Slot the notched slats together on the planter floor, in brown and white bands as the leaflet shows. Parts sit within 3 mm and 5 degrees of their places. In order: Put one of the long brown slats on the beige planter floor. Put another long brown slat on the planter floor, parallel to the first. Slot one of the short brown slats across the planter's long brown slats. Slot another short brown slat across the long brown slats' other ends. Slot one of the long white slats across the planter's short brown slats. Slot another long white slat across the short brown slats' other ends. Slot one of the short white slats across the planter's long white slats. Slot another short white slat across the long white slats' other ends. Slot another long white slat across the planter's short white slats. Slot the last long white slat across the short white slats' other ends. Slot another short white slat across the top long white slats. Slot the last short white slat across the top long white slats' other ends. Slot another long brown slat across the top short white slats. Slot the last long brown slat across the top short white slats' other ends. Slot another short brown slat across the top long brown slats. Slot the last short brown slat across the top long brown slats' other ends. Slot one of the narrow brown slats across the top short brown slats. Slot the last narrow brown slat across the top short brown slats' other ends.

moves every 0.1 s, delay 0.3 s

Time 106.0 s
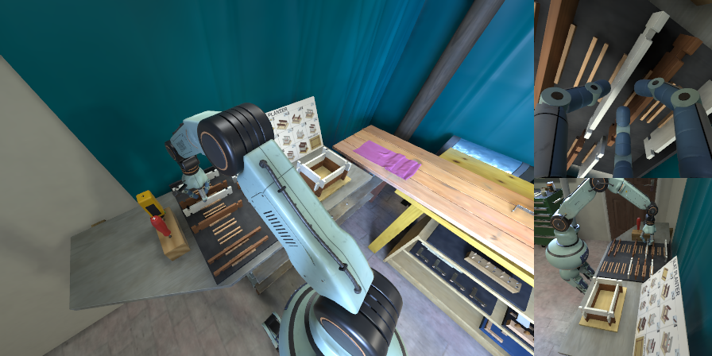C547 R432654362500600499439500579032t500475646i520512646m480512646e489547313 E464547

R500505500
R500510500
R500517500501500500500
R500522501t500504500i497498500m503498500
R500519500
R500513500t500504500
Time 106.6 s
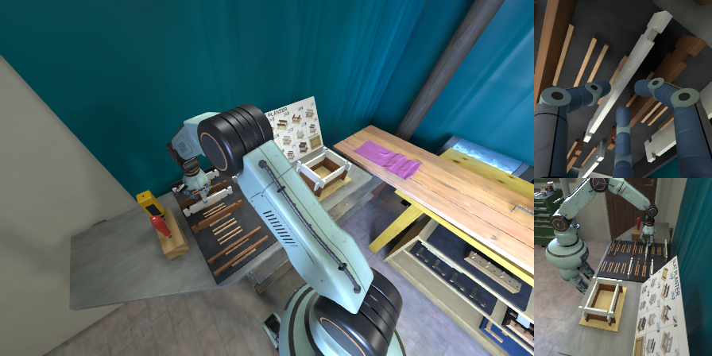C547 R432657362500600500439500580032t500475646i520512646m480512646e488549314 E464547

Rt500505498i492496497m508495497
R500502500t500499500i499500500m500499500
Rt500505498i493496497m507496497
Rt500502502i499499502m501499502
Rt500508501
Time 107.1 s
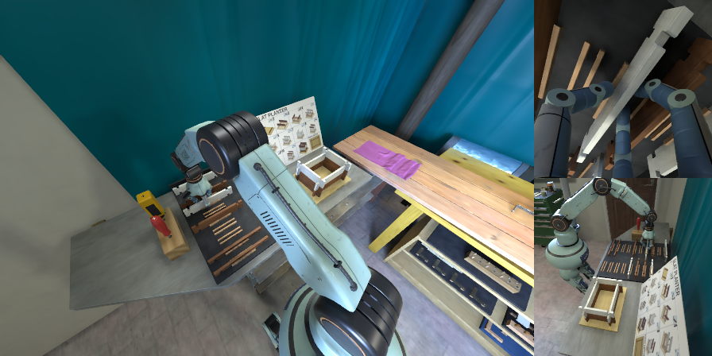C547 R432664362500600500439500579019t500481645i515509645m485509645e487552315 E464547

Rt500502502i499499502m501499502
Rt500501500i497498500m503498500
Rt500511493i484491490m516491490
Rt500522486i474485480m526485480
Rt500524485i475484478m526484478
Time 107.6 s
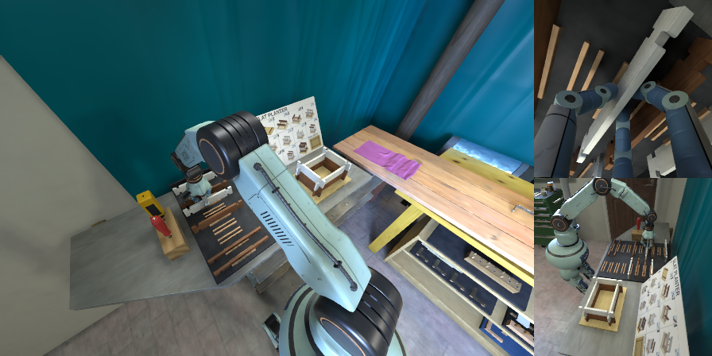C547 R432664362500600500439500579014t500485647i513508647m487508647e487551315 E464547

hold
Rt500524484i476483478m524483478
Rt500525484
hold
R500497500t500525484i475483477m525483477
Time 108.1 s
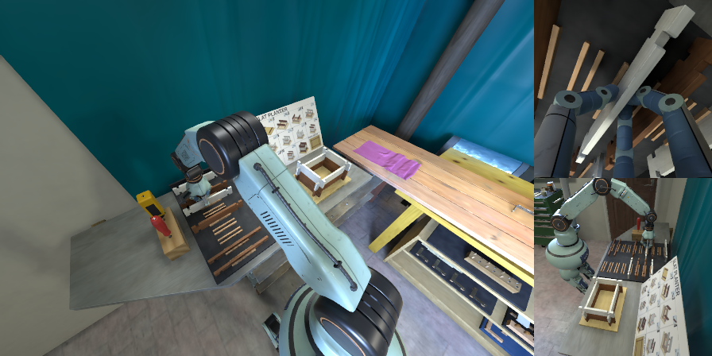C547 R432664362500600500439500579003t500487645i505506643m495506643e487552315 E464547

R500491500
R500482500
R500473500
R506469502
R516468506500500499500
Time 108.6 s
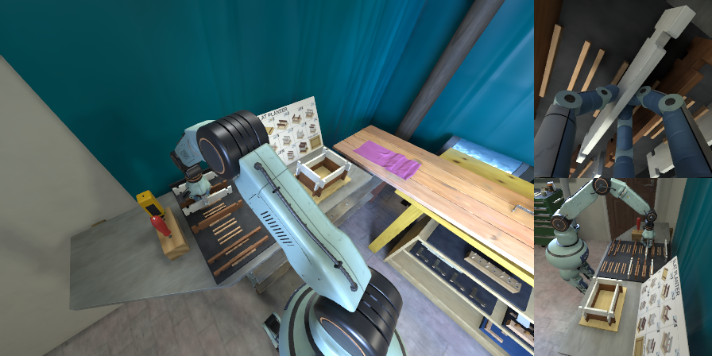C547 R432661362500600500439500579003t500487645i505506643m495506643e488549314 E464547

R528471511
R538475515
R543478518
R545481519
R547483519
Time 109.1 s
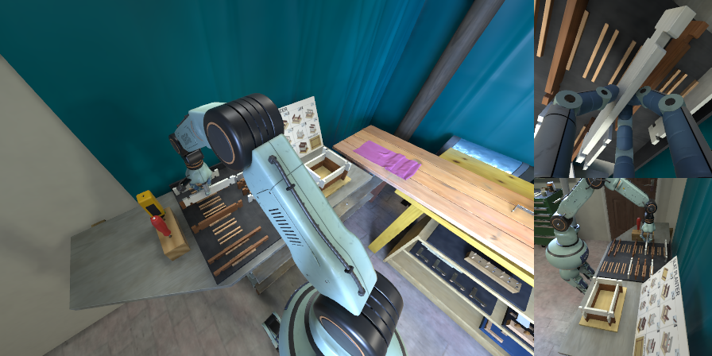C547 R441645366500600501439500579003t500487645i505506643m495506643e497539312 E464547

R547485519
R547486519
R548487519
R548487519
R548488520500500499500
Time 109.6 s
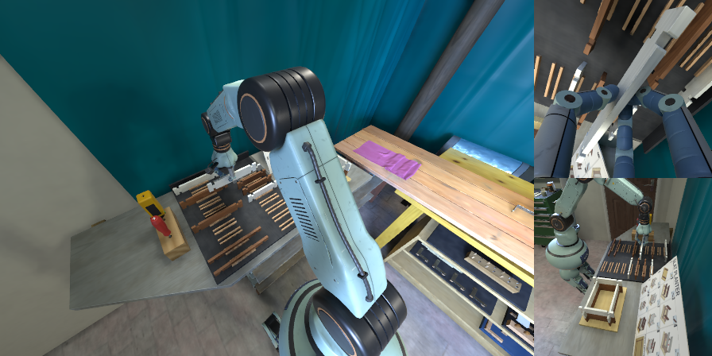C547 R466636377500600500439500580003t500487645i505506643m495506643e511531313 E464547

R547489520
R547490520
R548490520
R548491519500500498500
R548492519
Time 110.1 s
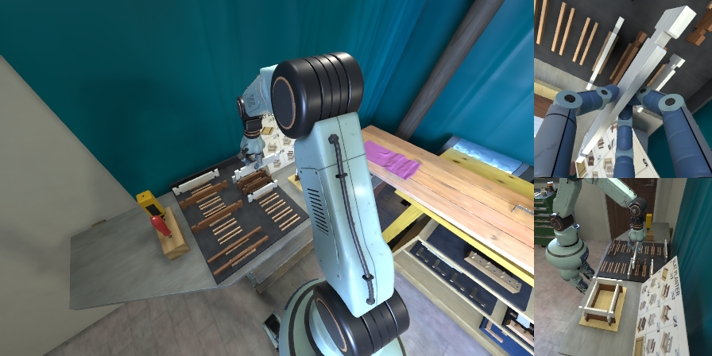C547 R492629388500600500439500579003t500487645i505506643m495506643e522529315 E464547

R548492520
R548492520
R548493520
R548495520
R549496520
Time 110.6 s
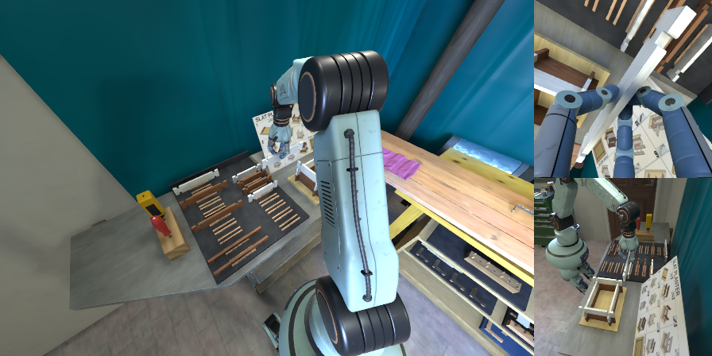C547 R519624400501600500439501580003t500487645i505506643m495506643e532530320 E464547

R547497519
R544499518
R534503514
R522506509
R511506505
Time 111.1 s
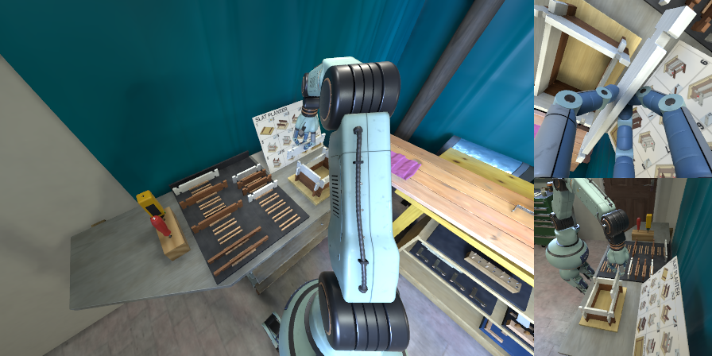C547 R546622411501600499439501580003t500487645i505506643m495506643e542536328 E464547

hold
R500500500501500499500
hold
hold
R500504500
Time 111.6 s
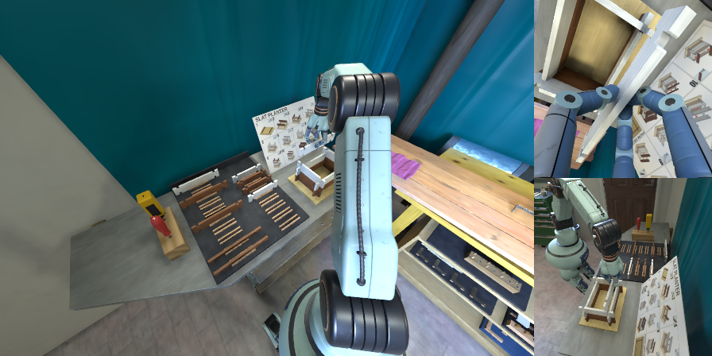C547 R554624415502600500439501580003t500487645i505506643m495506643e545539330 E464547

R501510500
R501518499499499499500
R501522499
R500519500
R500512500
